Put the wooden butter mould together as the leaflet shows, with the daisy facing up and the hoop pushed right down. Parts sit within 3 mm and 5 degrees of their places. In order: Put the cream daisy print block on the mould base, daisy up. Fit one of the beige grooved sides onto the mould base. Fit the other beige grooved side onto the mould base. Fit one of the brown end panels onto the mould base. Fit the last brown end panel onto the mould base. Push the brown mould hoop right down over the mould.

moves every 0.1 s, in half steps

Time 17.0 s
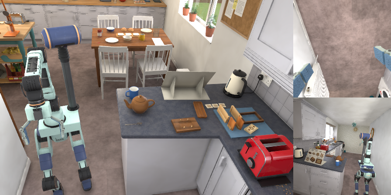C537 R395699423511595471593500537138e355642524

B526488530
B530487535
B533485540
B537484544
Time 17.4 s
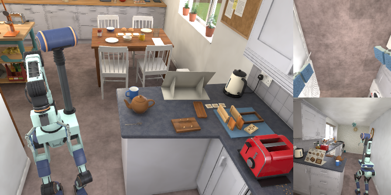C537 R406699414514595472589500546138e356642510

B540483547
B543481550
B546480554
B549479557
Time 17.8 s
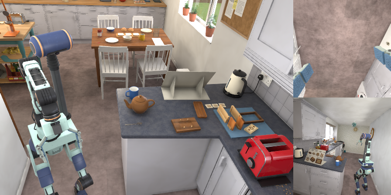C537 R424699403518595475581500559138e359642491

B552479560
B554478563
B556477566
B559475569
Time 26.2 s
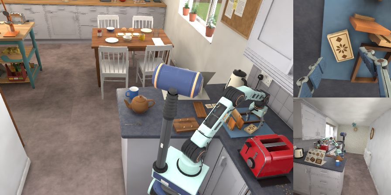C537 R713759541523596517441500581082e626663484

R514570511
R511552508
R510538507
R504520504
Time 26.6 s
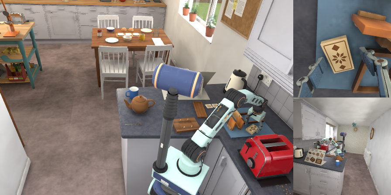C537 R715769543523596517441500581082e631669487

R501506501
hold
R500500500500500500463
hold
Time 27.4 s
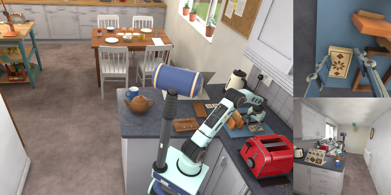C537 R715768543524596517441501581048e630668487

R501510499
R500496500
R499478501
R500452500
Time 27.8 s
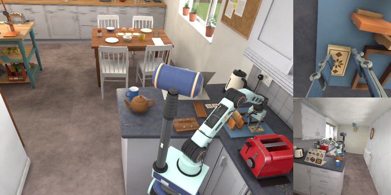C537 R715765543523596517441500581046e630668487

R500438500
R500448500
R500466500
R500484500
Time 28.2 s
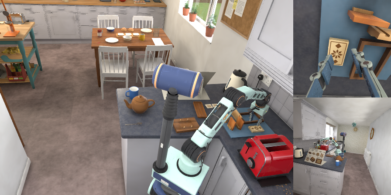C537 R715755543523596517441500581046e628665485

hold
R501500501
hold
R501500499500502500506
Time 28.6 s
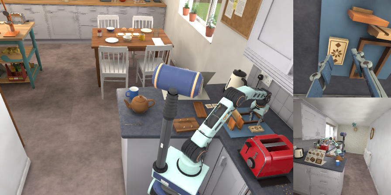C537 R715754543523596517441500581046e628665485

R504502499500510500500
R507502501500518500520
R513502501500528500500
R517500500499538499520
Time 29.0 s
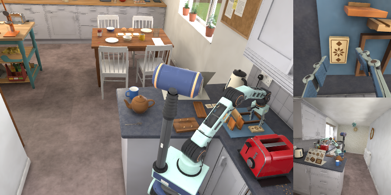C537 R717755543526596513456500590068e628667488

R517502500499542499500
R516502501500538497510
R513500498501530499500
R507500499501518499500
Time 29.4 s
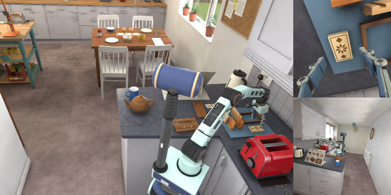C537 R720755543529596506480500598082e628670493

R504500499499510499500
hold
R500500500500500500500
hold
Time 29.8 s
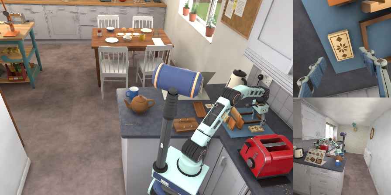C537 R721755543529596505482500598082e627671494

R501504501
R504520501
R510538501500498500500
R514550503
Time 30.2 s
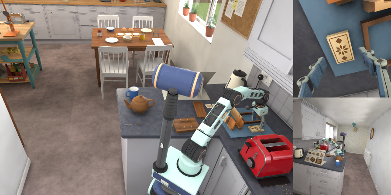C537 R722760543529596505482500598082e629672495

R516552504
R514546503
R510534501
R506518500
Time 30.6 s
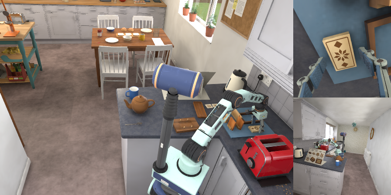C537 R725769544529596505482500598082e633677497

R501506501
hold
R499500501501500501464
hold
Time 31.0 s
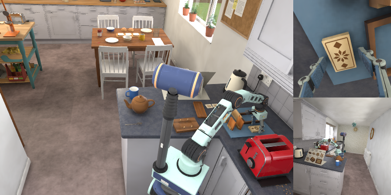C537 R725770544529596506482500598074e633678497

hold
R500500500
hold
hold
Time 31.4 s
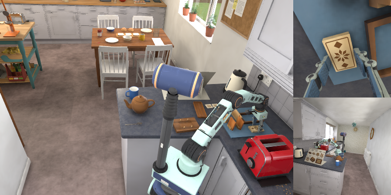C537 R725770544528596506482500598057e633678497

R500498500
R500484500
R500466500
R500446500
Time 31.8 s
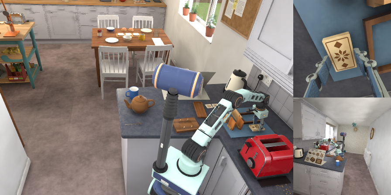C537 R725765544529596506482500598057e632677496

R500438500
R500448500
R500464500
R503482500
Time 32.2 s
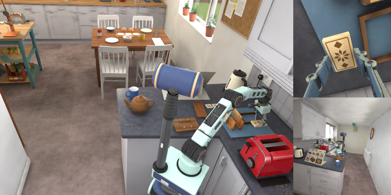C537 R725755544529596506482499598057e631674494

hold
R500502500
hold
R497498500
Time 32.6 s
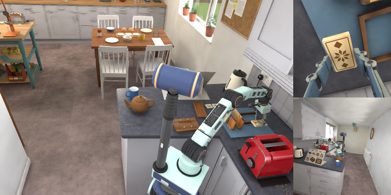C537 R725755544528596506482500598057e631674494

R483486500503498500500
R463472500506498500500
R436454502508498500500
R417444505510498501500
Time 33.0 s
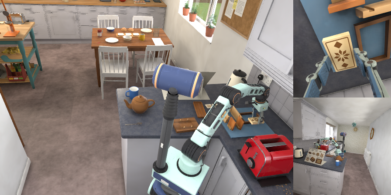C537 R715748544529595511480494598057e624666490

R401438504510498504500
R393440504511498506500
R385448505510496507500
R380456505509496508500
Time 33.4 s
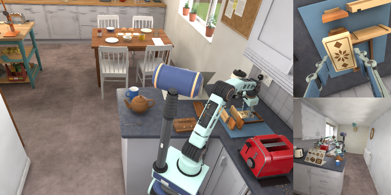C537 R691735545526594520478486596057e608652479

R378466504507498507500
R377472502504498507500
R377482502503498508500
R374490505503498508500
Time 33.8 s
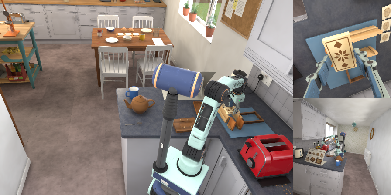C537 R667731546522594524477481595057e594645466

R376496504503496508500
R373498504501496510500
R374506502
R374514505497498506500
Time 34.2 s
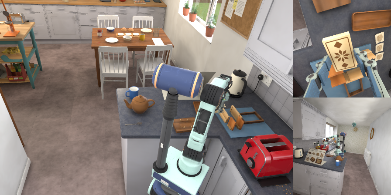C537 R636731546517595526476478595057e585642454

R378526504494498503500
R383540502490500501500
R388552502487500496500
R393562504483500492500
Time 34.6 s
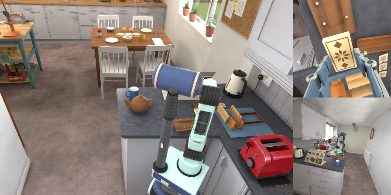C537 R611740547519596519476486596057e582642452

R397570502482502490500
R405572502483502489500
R428568499489502492500
R450562499493500496500
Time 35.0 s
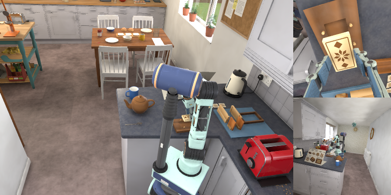C537 R593756547527596508477499597057e581644465

R475552500496500499500
R492540500
R499522499
hold
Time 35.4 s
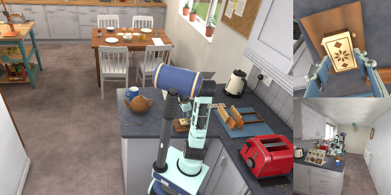C537 R590763547527596506477500597057e581645472

hold
hold
R500510503
R500520503
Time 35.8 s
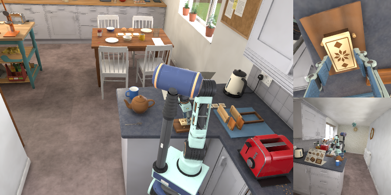C537 R590764547527596506477500597057e581645472

R499522501
R500518500
R500518500
R500516500
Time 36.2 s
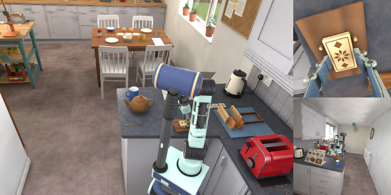C537 R590769547527596506477500597057e581646475

R500510500
hold
hold
R500502500
R500502500500500500517
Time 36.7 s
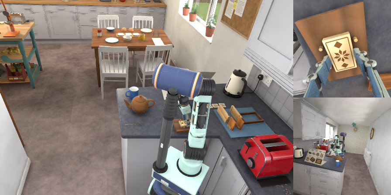C537 R590769547527596507477500597057e581646475

hold
hold
hold
R500496500
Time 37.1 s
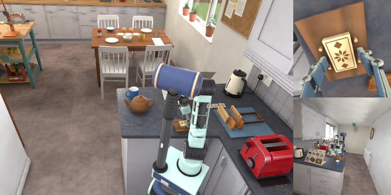C537 R590769547527596507477500597074e581646475

R494478500
R493460499500498500496
R504456501499492501500
R528464508500482503487
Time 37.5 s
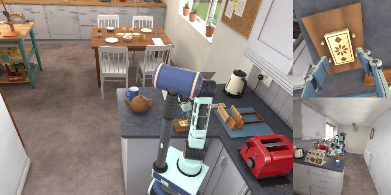C537 R590762547527596507474500597070e581645471

R561474518501466504500
R588480525501452504486
R608482533501444504500
R616480536503438503487
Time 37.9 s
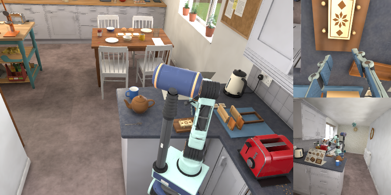C537 R611757554518597517440497580048e585644467

R619478536504436501500
R620478535504436499494
R622478536506436497500
R620480535506436497500
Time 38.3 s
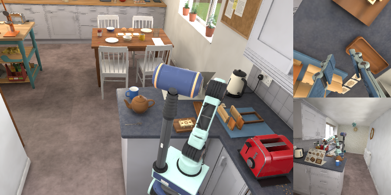C537 R634752561509596526412496548038e595646471

R620480535506436494500
R619480536506436494500
R608480533507440496500
R599482528507448496500
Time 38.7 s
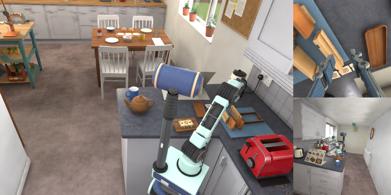C537 R662747569497595531400497498038e613654478

R572488521507462496500
R545494514504476496500
R521496507503488497500
hold
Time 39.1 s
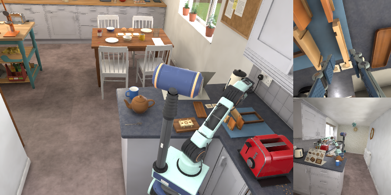C537 R671746571493594533402499482038e623660481

hold
hold
hold
R497522506
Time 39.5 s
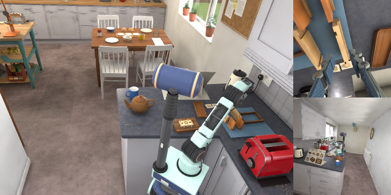C537 R671746571494594533402500482038e623660481

R494542511
R496554516501502499500
R496552516
R497546514
